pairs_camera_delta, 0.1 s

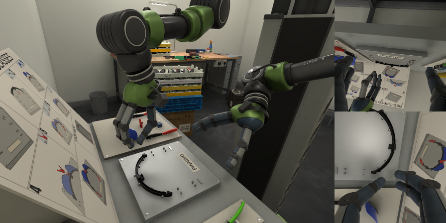R -79 67 419, -20 96 19, -69 0 -72, 16, tips 0 -17 145, 12 16 147, -12 16 147. L 119 82 452, -80 61 -2, 38 47 -80, 126, tips 0 75 145, 12 -74 147, -12 -74 147. Base. Camera 313, 4 -90 -43

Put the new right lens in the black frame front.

R: position x=-22 y=-25 z=+52 rotation rx=+3.6 ry=-10.1 rz=-0.6 grip=+1 thumb thumb_x=+0 thumb_y=+0 thumb_z=+0 index index_x=+0 index_y=+0 index_z=+0 middle middle_x=+0 middle_y=+0 middle_z=+0 | L: position x=+0 y=+0 z=+0 rotation rx=-0.1 ry=+0.0 rz=+0.0 | base forward=+0 left=+0 turn_left=+0.0
